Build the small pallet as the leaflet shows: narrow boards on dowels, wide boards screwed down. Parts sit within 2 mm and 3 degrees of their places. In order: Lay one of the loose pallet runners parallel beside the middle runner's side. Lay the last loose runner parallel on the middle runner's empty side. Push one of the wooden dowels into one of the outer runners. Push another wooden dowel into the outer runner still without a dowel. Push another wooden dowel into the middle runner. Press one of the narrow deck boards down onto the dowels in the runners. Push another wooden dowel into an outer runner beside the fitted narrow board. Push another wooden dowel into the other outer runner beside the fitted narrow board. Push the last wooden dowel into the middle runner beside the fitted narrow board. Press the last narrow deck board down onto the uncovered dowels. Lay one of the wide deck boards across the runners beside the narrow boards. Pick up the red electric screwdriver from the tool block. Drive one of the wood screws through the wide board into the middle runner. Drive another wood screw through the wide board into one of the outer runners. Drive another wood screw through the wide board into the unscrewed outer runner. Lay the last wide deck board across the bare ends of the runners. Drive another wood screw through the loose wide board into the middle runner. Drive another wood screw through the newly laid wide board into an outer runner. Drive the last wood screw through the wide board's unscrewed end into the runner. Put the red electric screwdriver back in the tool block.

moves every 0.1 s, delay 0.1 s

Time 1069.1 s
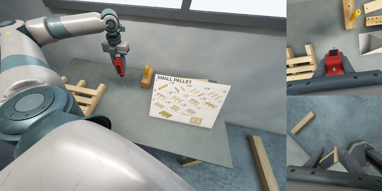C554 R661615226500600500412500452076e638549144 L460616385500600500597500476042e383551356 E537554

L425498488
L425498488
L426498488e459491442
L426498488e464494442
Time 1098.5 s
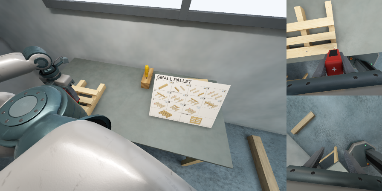C554 R662615227500600500412500452076e638549145 L398631343499600500597501477042e345553278 E537554

hold
L499512500
hold
L499512500
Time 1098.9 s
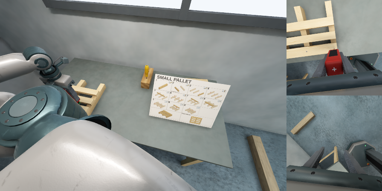C554 R661615227500600500412500452076e638549146 L398631343499600500597501477042e345553278 E537554

hold
L499512500
hold
L499512500
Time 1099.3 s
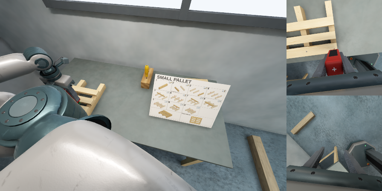C554 R661615227500600500412500452076e638549146 L398631343499600500597501477042e345553278 E537554

L499512500
L499512500
L499512500
hold
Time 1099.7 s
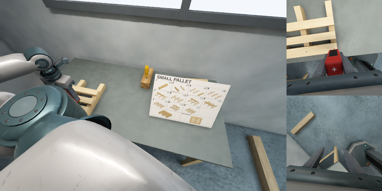C554 R661615227500600500412500452076e638549146 L398632343499600500597501477042e345553278 E537554

hold
R508490499500499500500 L501496501
R518481496 L505483505e500497506
R528471494500497500500 L518477517e502498528
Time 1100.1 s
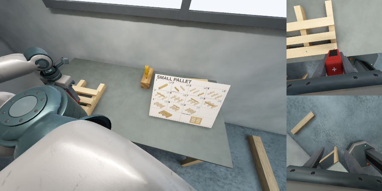C554 R662614227500600500413500452076e638549145 L398632343499600500597501478042e345553278 E537554

R533468491500497500500 L533476532e504500550
R533470490 L543483541e509500569
R529475492 L547489547e514499578
R519484495499499500500 L549491549e520497581
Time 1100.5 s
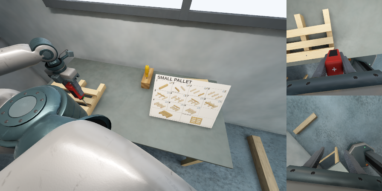C554 R671606224500600501414500449076e640547146 L404626349500600500597500476042e347553291 E537554

R509491497 L548492549e525496578
L549491548e529498574
L549491548
L549491548
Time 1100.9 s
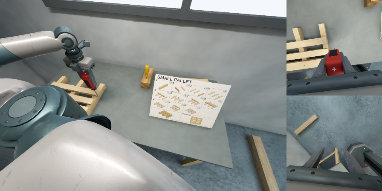C554 R677601222500600500414499448076e640546147 L422623366500600499597500476042e354552316 E537554

L548492547
L544492543
L538493537
L525495524
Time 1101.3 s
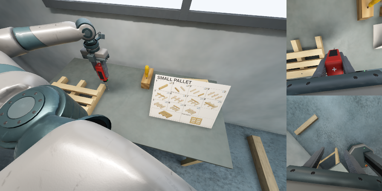C554 R677601222500600500414500448076e640547147 L437622382500600499597500476042e365551337 E537554

L513496512
hold
hold
hold
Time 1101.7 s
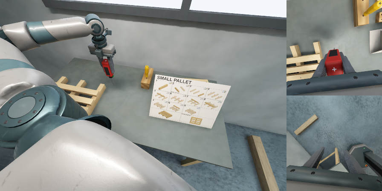C554 R677601222500600500414500448076e640547146 L443621388500600500597500476042e371550344 E537554

hold
hold
hold
R500501499
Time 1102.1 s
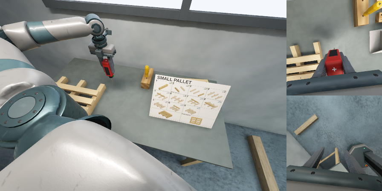C554 R677601222500600500414500448076e640547147 L444621388500600500597500476042e371550344 E537554

hold
hold
R500500499
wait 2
B501502503
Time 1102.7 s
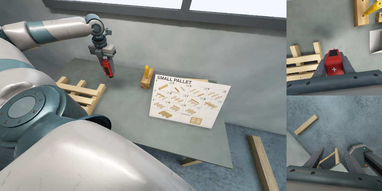C554 R677602222500600500414500448076e640547147 L444621388500600500597500476042e371550344 E537554

B503506510
B505512520
R498498501 B508519532
B511527542
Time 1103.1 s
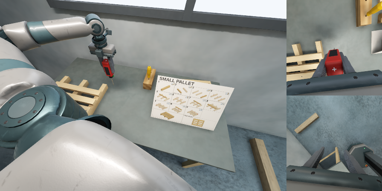C554 R677602223499600500414500448076e639547148 L443620389500600500597501476042e370550345 E537554

B514532551
B515537559
B516541566
B517545572
